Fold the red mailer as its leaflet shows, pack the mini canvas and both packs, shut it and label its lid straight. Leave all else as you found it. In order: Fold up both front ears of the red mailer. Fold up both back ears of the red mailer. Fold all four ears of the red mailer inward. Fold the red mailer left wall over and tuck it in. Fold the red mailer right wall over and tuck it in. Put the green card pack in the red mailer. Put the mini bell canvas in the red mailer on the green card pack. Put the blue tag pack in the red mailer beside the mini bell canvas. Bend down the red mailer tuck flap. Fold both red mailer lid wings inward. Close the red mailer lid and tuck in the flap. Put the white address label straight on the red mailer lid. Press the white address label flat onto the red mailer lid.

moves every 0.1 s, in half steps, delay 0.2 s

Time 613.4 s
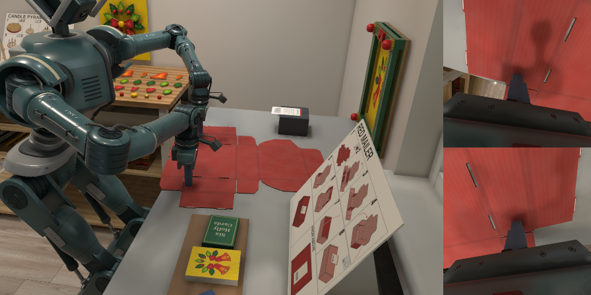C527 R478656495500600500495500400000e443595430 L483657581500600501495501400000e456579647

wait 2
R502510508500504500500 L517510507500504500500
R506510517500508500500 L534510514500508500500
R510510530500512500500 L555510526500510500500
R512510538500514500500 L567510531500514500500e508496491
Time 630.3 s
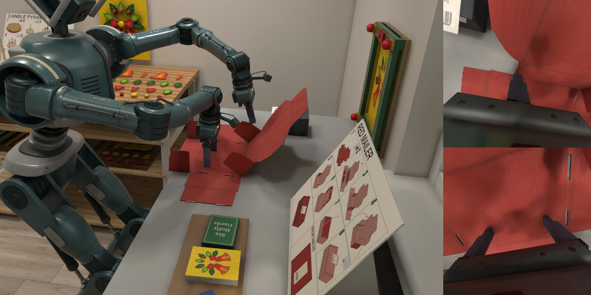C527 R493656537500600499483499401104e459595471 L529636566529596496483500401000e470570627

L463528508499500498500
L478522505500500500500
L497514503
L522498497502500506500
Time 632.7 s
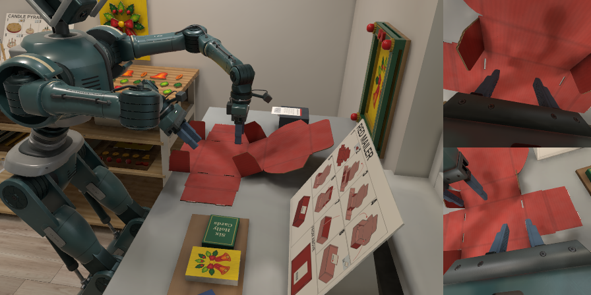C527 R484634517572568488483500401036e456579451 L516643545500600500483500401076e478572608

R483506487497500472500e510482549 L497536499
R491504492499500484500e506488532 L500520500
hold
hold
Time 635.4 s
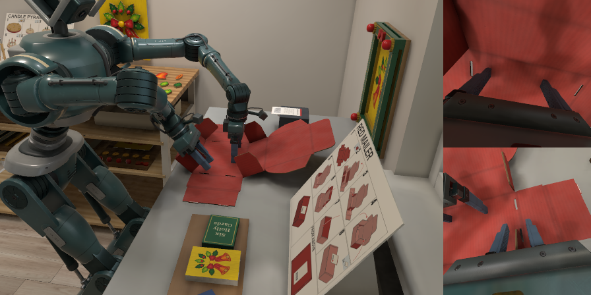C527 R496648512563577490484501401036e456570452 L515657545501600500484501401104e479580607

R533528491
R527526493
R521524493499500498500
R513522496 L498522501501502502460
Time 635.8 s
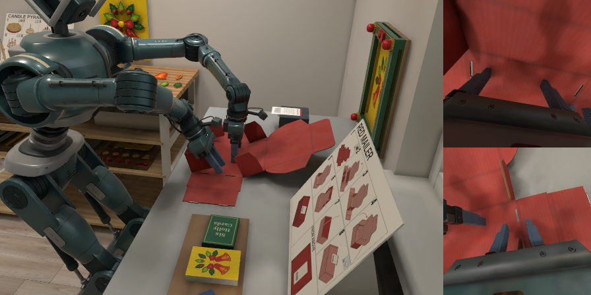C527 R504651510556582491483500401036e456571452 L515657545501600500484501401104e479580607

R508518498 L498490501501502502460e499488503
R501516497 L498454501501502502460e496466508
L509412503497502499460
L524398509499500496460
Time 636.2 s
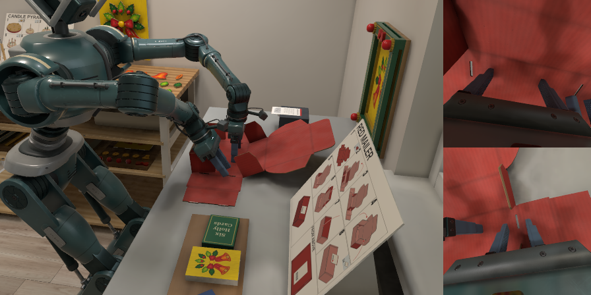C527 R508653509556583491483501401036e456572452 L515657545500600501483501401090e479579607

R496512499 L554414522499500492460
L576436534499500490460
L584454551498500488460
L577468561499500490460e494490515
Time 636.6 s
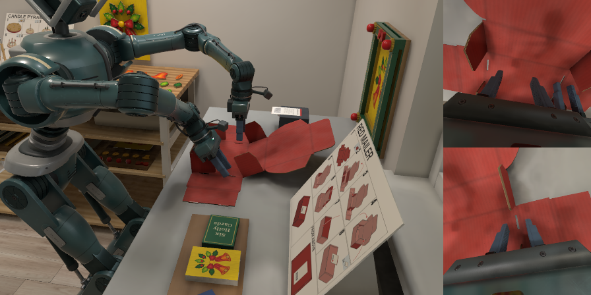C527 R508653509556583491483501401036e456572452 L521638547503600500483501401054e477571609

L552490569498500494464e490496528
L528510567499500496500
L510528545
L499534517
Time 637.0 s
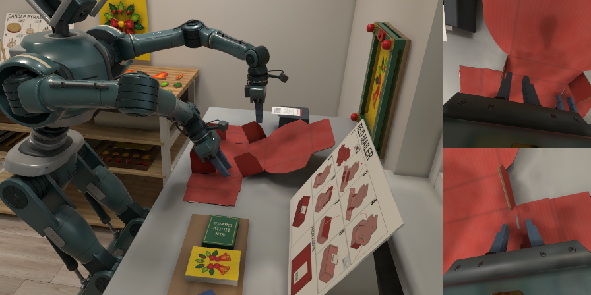C527 R508653509556583491483501401036e456572452 L536631559509600499483500401018e476569612

L482522504
L468506504
L458502507
L456508508
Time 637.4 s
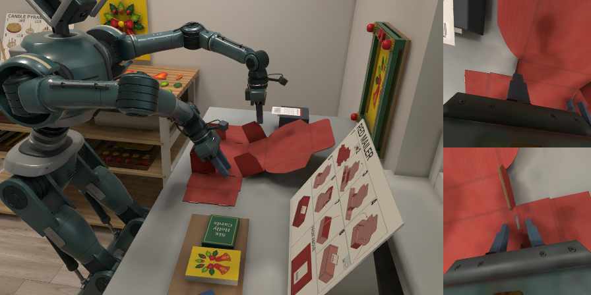C527 R508653509556583491483501401036e456572452 L536636565511599498483500401000e475571617

L454514509
L452518507e486496528
L452522507e484496528
L453524509
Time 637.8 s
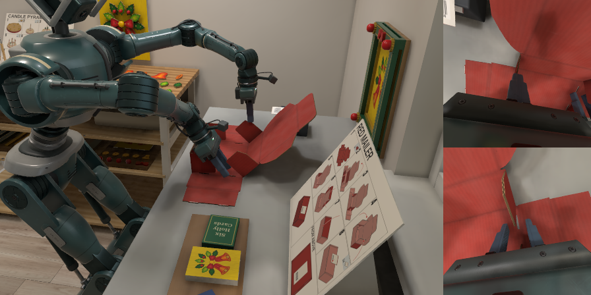C527 R508653509556583491483501401036e456572452 L527636567511599498483500401000e472570624

L456528508
R496512499497500497464 L460528507
L474522504
R496512499499500498500 L490514503
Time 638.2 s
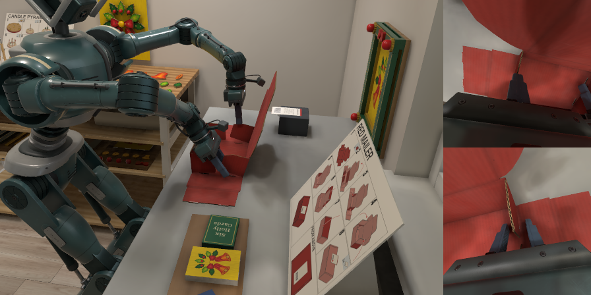C527 R508653509556583491483501401036e456572452 L517639568511599498483500401000e469570630

hold
hold
hold
hold
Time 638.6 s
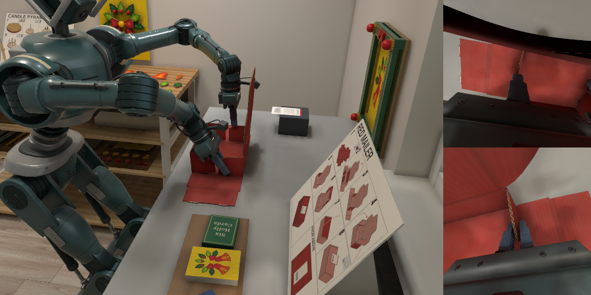C527 R508653509556583491483501401008e456572452 L514641569511599498483500401000e468571632

hold
L500504500
L500484500
L501464508501500504500
L505462547501500510500
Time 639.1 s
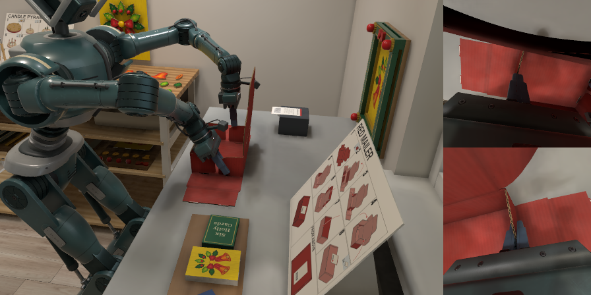C527 R508653508555583490482500402003e456572452 L514641569511599498483500401000e468571632

L508478588504500518500e475494533
L506498609503500516500e466500545
L505512612501500508500
L503524613
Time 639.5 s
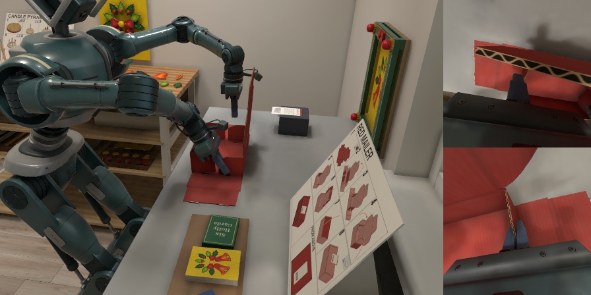C527 R508653509555583490483500401003e456572452 L515634578504600500483500401000e464569636

L502532609
L504550596
L504568577
L503570547e490516509
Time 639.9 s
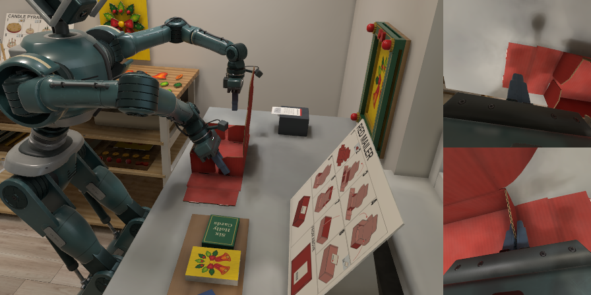C527 R508653509555583490483500401003e456572452 L515638602500600500483500401000e455573647

L502558520
L502532506
L501514502
hold
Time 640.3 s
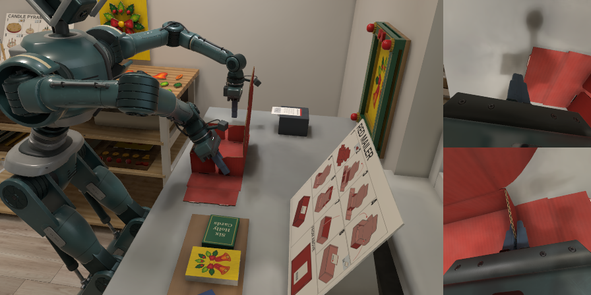C527 R508653509555583490483500401003e456572452 L516652613500600500483500401000e453577650

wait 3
L501500497
hold
hold
L500500500
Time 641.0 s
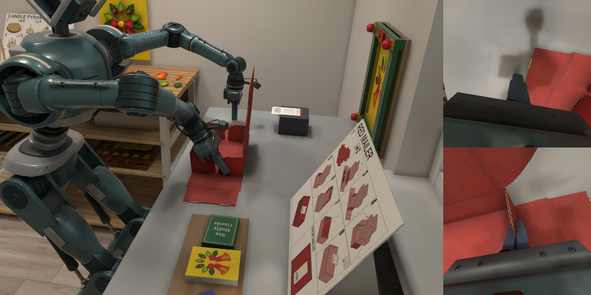C527 R508653509555583490483500401003e456572452 L516653613500600500483500401000e453577649

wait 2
R498514501503500497500 L501510497500498500500
R498512501507500496500 L503518495500496500500
R496512501510500497500 L502522493501496502500
R496512501510500497500 L502520493501496502500
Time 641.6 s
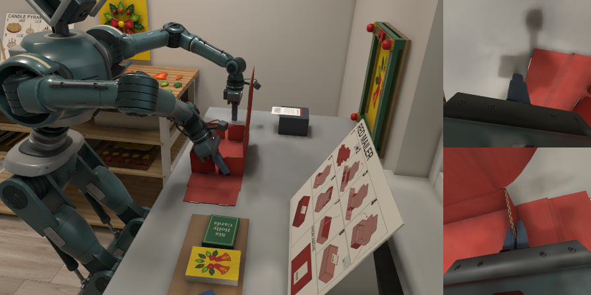C527 R508653509556583492483501401003e456572452 L516654613500600500484500401000e453578649

R496512501507500496500 L499512485
L499502477
L499484477
L499468484
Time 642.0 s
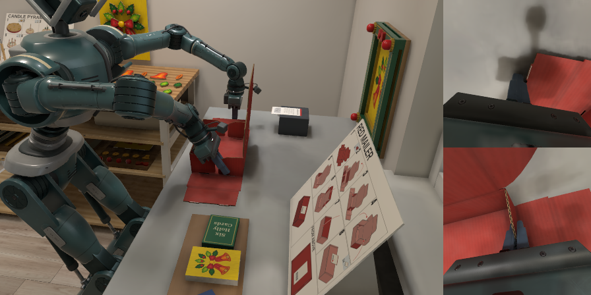C527 R508653509556583496483507402003e455573449 L516658611499600500486500401000e455579648

R497514503497500497500 L496452474
R497514503493500498500 L495440466498500501510
R499514504493500498500 L495438459
R499514503495498497500 L494442456500500500526e509474489
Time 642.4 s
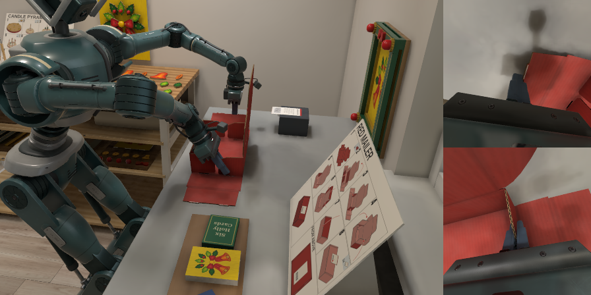C527 R508653509556583493483504402003e455572449 L516650607500600501486501401000e455577648

R499514503497498497500 L494446449e510472486
L492448444498500501528
L492456435486500502500
L492470429472500503528
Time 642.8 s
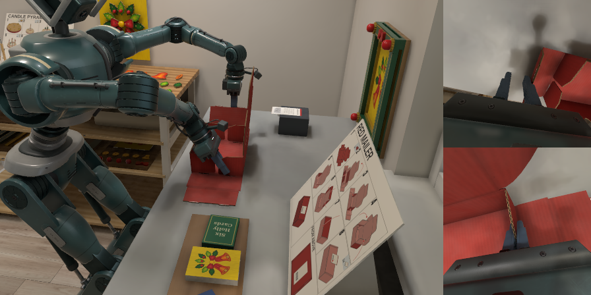C527 R507653509556583490483500401003e456572452 L514638598500600501486501401030e456572646

L492496431461500504500
L493518439458500505523
L495540451458500507500
L496550461459500505490
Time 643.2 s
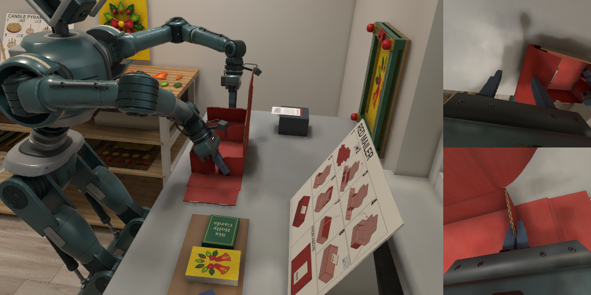C527 R507653509555583490483500401003e456572452 L512633583497598480486479403066e458572644

L495536458470500499500e496522506
L494512449482500491479
L495496445487502481500
L495500451494500475491
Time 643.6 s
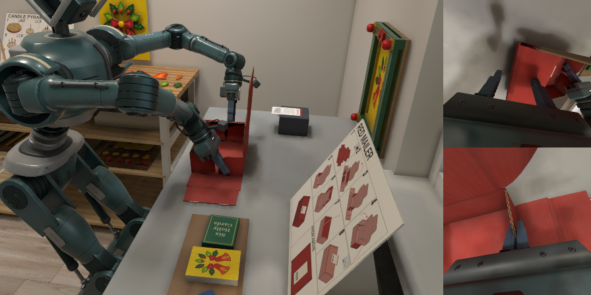C527 R507653509556583490483500401003e456572452 L511640574496590456487456411059e456578646

L496512470520494466500
L498526488548488459500
L500538500555484455500
L501546504546482454495
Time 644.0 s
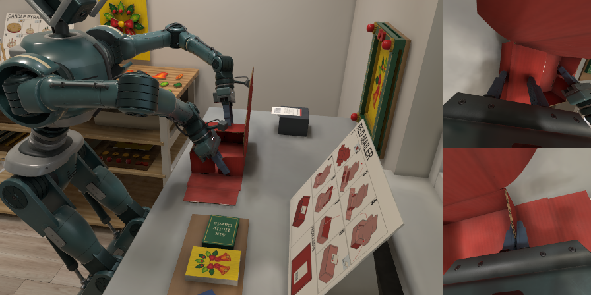C527 R508653509556583490483500401003e456572452 L510641565517591462480466408045e456578647

L504552505530484457500
L504554505514490466490e520526477
L503536510504494480487e506514494
L501516508500498494490e497504505
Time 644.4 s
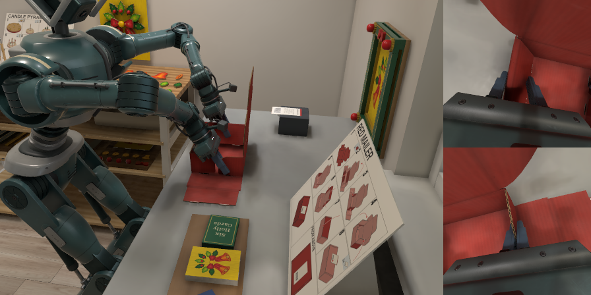C527 R507653509556583490483500401003e456572452 L510649566549587492485499401037e462576640

L502506512500500500490e492504509
L503506516501500502490
L502506514501500504490
L503506510505500503490
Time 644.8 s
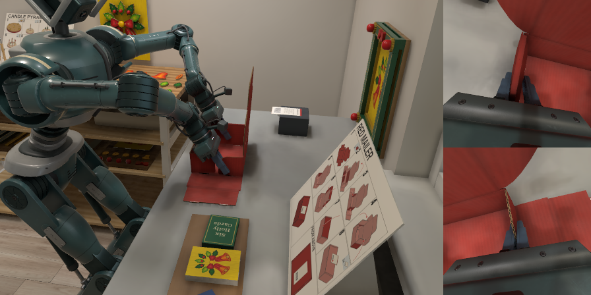C527 R507653509556583490483500401003e456572452 L510651568555583492486499401023e462578640

L502504508505500503491
L502502506504498501492
L501500504504498501493
L503496501504500501495
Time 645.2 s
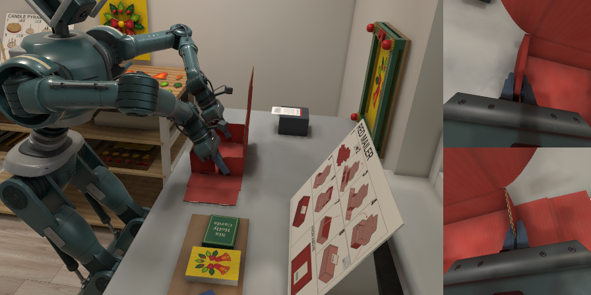C527 R507653509556583490483500401003e456572452 L510651569554584491486499401012e461578642

L502496499501500502495
hold
hold
L502518499
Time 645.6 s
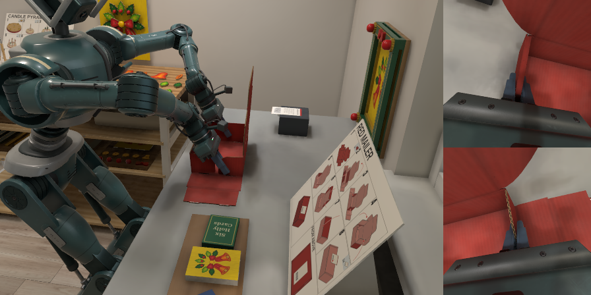C527 R507653509556583491483500401003e456572452 L510650569555584493487501401009e461578641

R498512501499500498524 L502534499
L500540500
L500550500501500502507
L501556502
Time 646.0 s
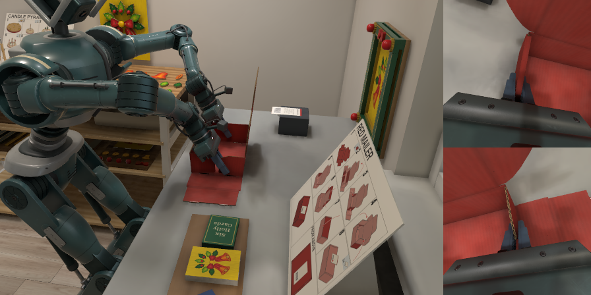C527 R507653509556583491483500401011e456572452 L510651569555583493486501401009e461578641

R500514500 L501554502
L503538501
L503538501498500501510
L503540501
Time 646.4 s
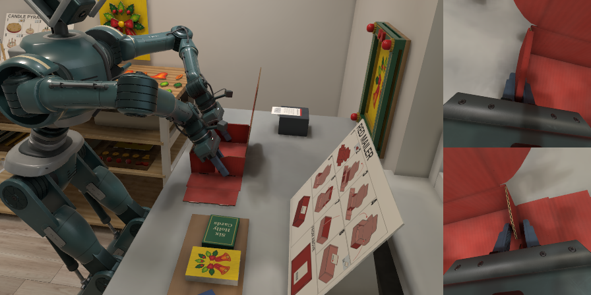C527 R507653509556582491483501401027e456572452 L510654569554584493486501401010e462580640

hold
hold
hold
L506536504503498495491
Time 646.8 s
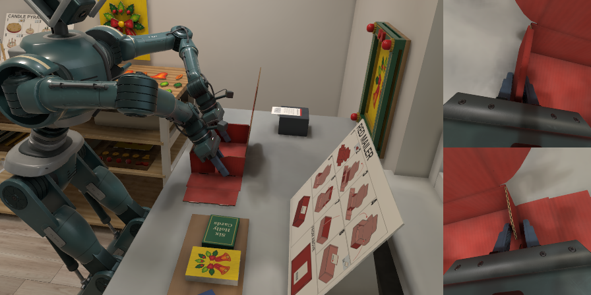C527 R507653509556582491483501401027e456572452 L510654569552585491485499401020e462580641

hold
hold
hold
hold
hold
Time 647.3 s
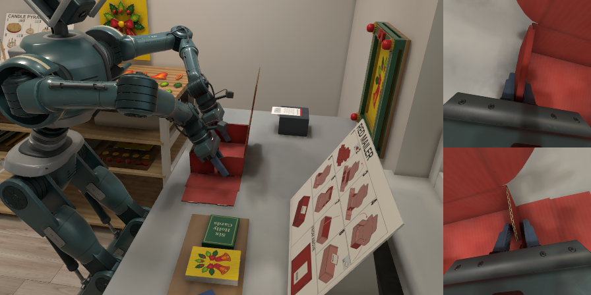C527 R507653509556582491483501401027e456573452 L510655569551585492485500401011e462580640

R498486501500500506500
R494458500501498515500 L506532504
R496426499501498523500 L506524504
R492414494504498530500 L506516504500498494489
R489422472504498532500e489472487 L506506504e502500499
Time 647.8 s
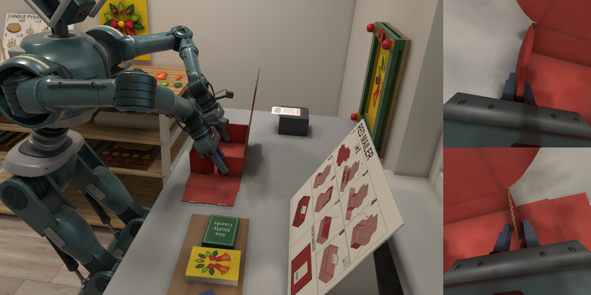C527 R506649509552585492484500401027e455569451 L510655569551585492485500401011e462580640

R484442444504498532474e473482450 L507498502
R480470414504498532500e464492434 L507496502
R478492394504500530500
R477502385504500530500 L501498502
